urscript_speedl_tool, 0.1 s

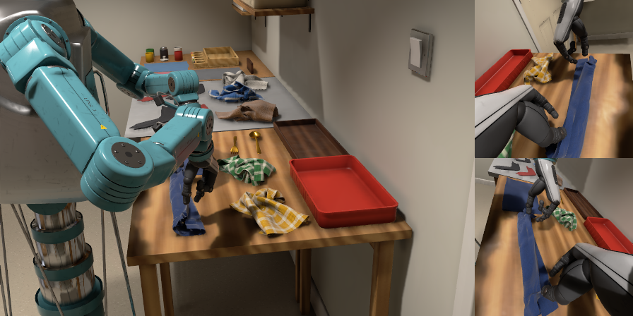R -122 532 1110, -36 93 -6, 57 27 78, 11, tips 15 28 124, 15 65 126, 6 44 74. L -152 532 1305, -38 92 -9, -81 -29 50, 11, tips 15 -28 124, 16 -65 125, 6 -44 74. Base. Camera 603, -1 37 93, 100 3 0

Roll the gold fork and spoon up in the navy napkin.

speedl(in_tool([0.020, -0.005, 0.025, -0.15, -0.10, 0.59]), a=5) # right
rq_move(225) # right
set_thumb([0.000, 0.000, 0.000]) # right
set_index([0.000, 0.000, 0.000]) # right
set_middle([0.000, 0.000, 0.000]) # right
speedl(in_tool([0.037, -0.011, 0.021, 0.07, -0.05, -0.61]), a=5) # left
rq_move(226) # left
set_thumb([0.000, 0.000, 0.000]) # left
set_index([0.000, 0.000, 0.000]) # left
set_middle([0.000, 0.000, 0.000]) # left
set_base([0.000, 0.000, 0.00])
